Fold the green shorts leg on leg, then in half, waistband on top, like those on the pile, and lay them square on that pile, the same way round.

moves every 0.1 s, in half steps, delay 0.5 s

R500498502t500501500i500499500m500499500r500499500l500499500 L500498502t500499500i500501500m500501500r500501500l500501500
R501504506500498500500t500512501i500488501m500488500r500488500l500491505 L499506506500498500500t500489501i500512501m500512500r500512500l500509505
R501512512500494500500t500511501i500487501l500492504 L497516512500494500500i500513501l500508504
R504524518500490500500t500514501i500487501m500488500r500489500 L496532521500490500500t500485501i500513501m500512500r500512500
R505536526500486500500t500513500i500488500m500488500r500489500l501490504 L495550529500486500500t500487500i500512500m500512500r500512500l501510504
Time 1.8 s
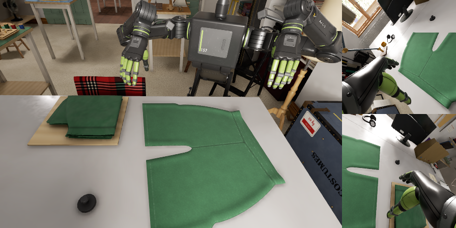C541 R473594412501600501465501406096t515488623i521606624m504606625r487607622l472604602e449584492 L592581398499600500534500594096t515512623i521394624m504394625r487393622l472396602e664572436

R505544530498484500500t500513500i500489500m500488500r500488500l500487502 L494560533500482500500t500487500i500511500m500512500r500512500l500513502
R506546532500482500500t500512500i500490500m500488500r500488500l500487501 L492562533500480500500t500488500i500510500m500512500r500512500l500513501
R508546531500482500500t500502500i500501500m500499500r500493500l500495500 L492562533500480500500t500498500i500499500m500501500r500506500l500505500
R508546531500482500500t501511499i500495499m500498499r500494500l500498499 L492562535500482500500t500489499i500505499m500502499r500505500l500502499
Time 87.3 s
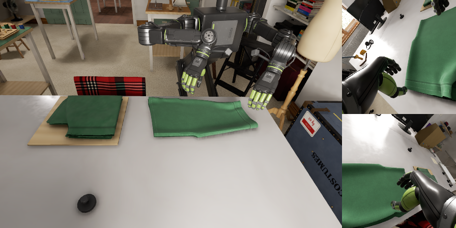C541 R531621435500600501443500418050t515514624i521579625m504580625r488580621l473582609e476578484 L595621413500600500564500577050t515486625i521421625m504421625r488420622l472418610e649586495

R518496496500494500500 L523498509500494500500 B502504487
R520498496500494500500 L523498509500496500500 B502504486
R522498496500494500500 L527498509500494500500 B502504485
R522498496500494500500 L527498509500494500500 B502504484
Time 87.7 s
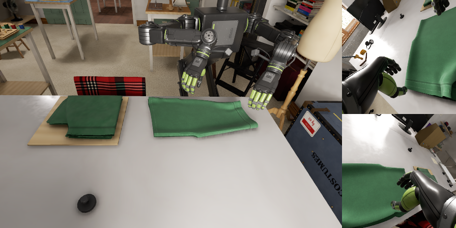C541 R532622435500600500442500418050t515514624i521579625m504580625r488580621l473582609e476578485 L595621413500600500565500576050t515486625i521421625m504421625r488420622l472418610e652586493

R522498496500494500500 L527498509500494500500 B503505484
R524496495498492500500 L527498511500492502500 B503505483
R525496493498492500500 L531498511500492502500 B503505482
R525498493500492500500 L531498511500492500500 B503505481
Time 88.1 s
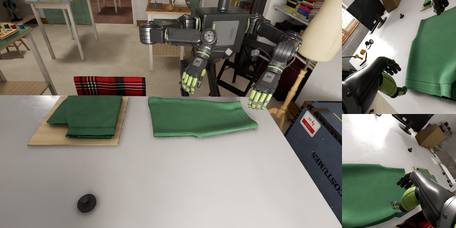C541 R532621435500600501443500418050t515514624i521579625m504580625r488580621l473582609e477578487 L595621413500600500565500576050t515486625i521421625m504421625r488420622l472418610e655586490

R525498493500492500500 L531496511500492500500e529492509 B503505481
R527498493500492500500 L531496511500492500500 B503505480
R527496493500492500500 L535496510500492500500 B503505480
R529496493500492500500 L536498512500492500500 B503505479
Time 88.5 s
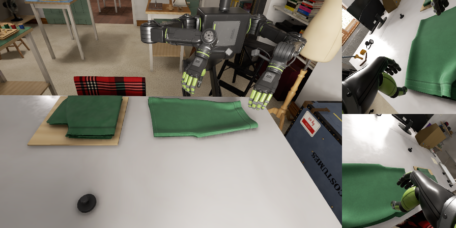C541 R532621435500600500443500418050t515514624i521579625m504580625r488580621l473582609e478578489 L595621413500600500564500576050t515486625i521421625m504421625r488420622l472418610e659587488

R529498493500492500500 L536500512500492500500 B503506478
R529498493500492500500 L536498512500492500500 B504506478
R531498492498490500500 L538498512500490500500 B504506477
R531498492498490500500 L540498512500490500500 B504506477
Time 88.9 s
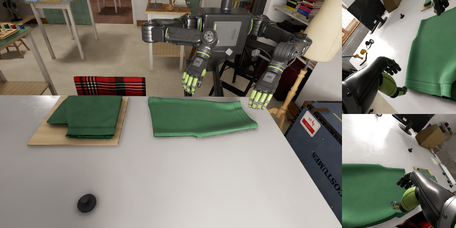C541 R532621435500600501443500418050t515514624i521579625m504580625r488580621l473582609e479578492 L595621413500600500564500577050t515486625i521421625m504421625r488420622l472418610e664586483

R531498492500490500500 L538498514500492500500 B503506476
R531496492500490500500 L538496514500492500500 B503506477
R531498492500490500500 L538498514500490500500 B504506476
R531498490500490500500 L540498512500490500500 B504507476
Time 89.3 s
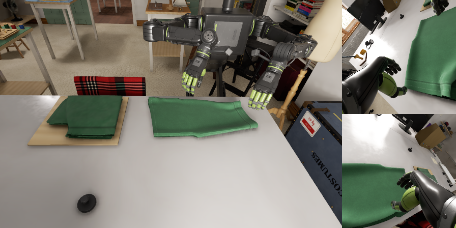C541 R532621435500600501443500418050t515514624i521579625m504580625r488580621l473582609e481577494 L596621413500600499564500576050t515486625i521421625m504421625r488420622l472418610e668587479

R533498490500490500500 L539500510502490500500 B504507475
R533498492500490500500 L542498513502490500500 B504507475
R533498492500490500500 L540496516500490500500 B504506475
R533498490500490500500 L540496514500490500500e536494516 B504506475
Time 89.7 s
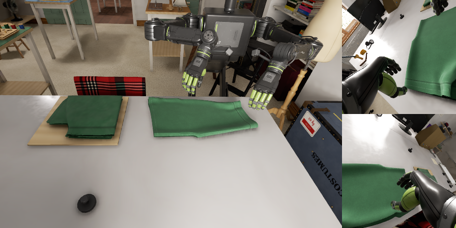C541 R532621435500600500443500418050t515514624i521579625m504580625r488580621l473582609e482577497 L596621413500600499564500576050t515486625i521421625m504421625r488420622l472418610e671587476

R533498490498490500500 L540498512500490500500 B504507475
R531498490498490500500 L540498512500490500500 B504507475
R533498492500490500500 L542498513500490500500 B504507475
R533498492500490498500 L540496514500490500500 B504507475
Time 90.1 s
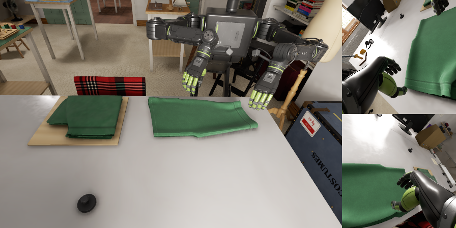C541 R532621435499600501443500418050t515514624i521579625m504580625r488580621l473582609e484577500 L596621413500600500564500577050t515486625i521421625m504421625r488420622l472418610e676588469

R533498490500490498500 L540498514500490500500 B504507474
R531498490500490500500 L540498514500490500500 B504506474
R533498490500490500500 L540498514500490500500 B504506475
R531498492500490500500 L538498514500490500500 B504507475
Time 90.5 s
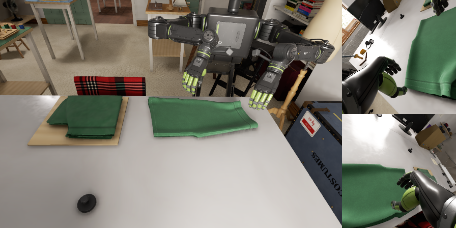C541 R532621435499600500443500418050t515514624i521579625m504580625r488580621l473582609e486577502 L596621413500600500564500577050t515486625i521421625m504421625r488420622l472418610e679587464

R531498492500490500500 L540498514502490500500 B504507475
R531496490498490500500 L540498514502490500500 B504507475
R531498490498490500500 L538498514500490500500 B504506476
R529498493500490500500 L536498514500490498500 B504506476
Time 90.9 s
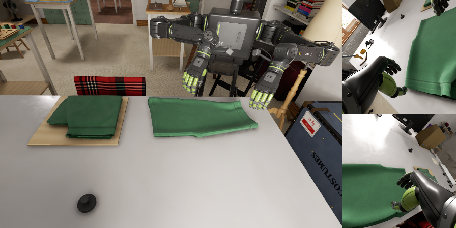C541 R532621435500600501443500418050t515514624i521579625m504580625r488580621l473582609e488577505 L596621413500600499564501577050t515486625i521421625m504421625r488420622l472418610e682587459

R529498493500490500500 L536498512500490498500 B504506477
R529498493500492500500 L536496512500492500500 B504506477
R529498493500492500500 L536496512500492500500 B503506477
R527498493500490500500 L536498512500492500500 B503506477
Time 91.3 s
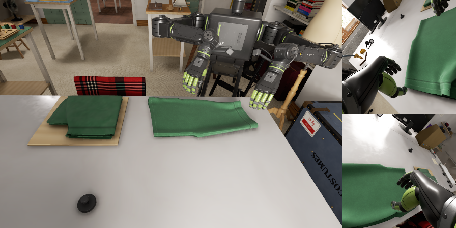C541 R532621434500600500443500418050t515514624i521579625m504580625r488580621l473582609e490576507 L596621413500600500564500577050t515486625i521421625m504421625r488420622l472418610e684587454

R527498493500490500500 L534498512500490500500 B503506478
R527498493500492500500 L534498512500490500500 B504506479
R527498493498492498500 L532498513500492500500 B504506479
R525498493498492500500 L531496511500492500500 B503506479
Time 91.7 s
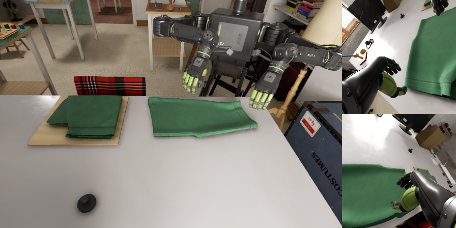C541 R532621434500600501443500418050t515514624i521579625m504580625r488580621l473582609e492576509 L596621413500600500564500577050t515486625i521421625m504421625r488420622l472418610e685587449

R526498495500492500500 L531496511500492498500 B503505480
R526496495500492500500 L532496513500492498500 B503505481
R522496496500492500500 L527498511500494500500 B503505481
R521498494500492500500 L527498511500494500500 B503505482
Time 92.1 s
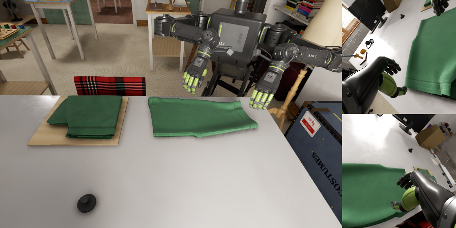C541 R533621434500600501443500418050t515514624i521579625m504580625r488580621l473582609e494576511 L597621413500600500564501577050t515486625i521421625m504421625r488420622l472418610e686587445

R521498494500494500500 L527498509500492500500 B503504483
R520498496500494500500 L525498509500492500500 B502504484
R520498498500494500500 L523498509500494500500 B502504484
R520498498498494500500 L523496511500496500500 B502504485
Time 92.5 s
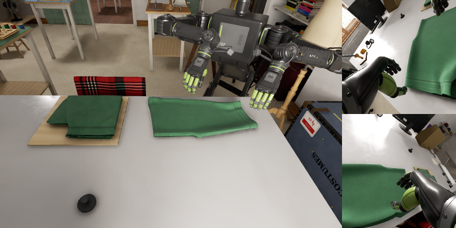C541 R533621434500600500443500418050t515514624i521579625m504580625r488580621l473582609e496576513 L597621413500600500564500577050t515486625i521421625m504421625r488420622l472418610e687587441

R518498496498494500500 L523496509500494500500 B503504486
R516500496500494500500 L521498508500494500500 B502504486
R516498496500494498500 L517498506500496500500 B502504487
R516498496500496498500 L517498508500496500500 B502503488
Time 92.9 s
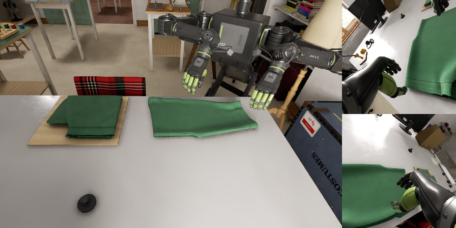C541 R532621434500600501443500418050t515514624i521579625m504580625r488580621l473582609e497576514 L596622413500600500564500577050t515486625i521421625m504421625r488420622l472418610e687586438

R514496498500496500500 L517496508500496500500 B502503490
R512498499500496500500 L515496506500496498500 B501502490
R510498499500496500500 L515496506500496500500 B501502491
R510498499 L513498507500496500500 B501502492
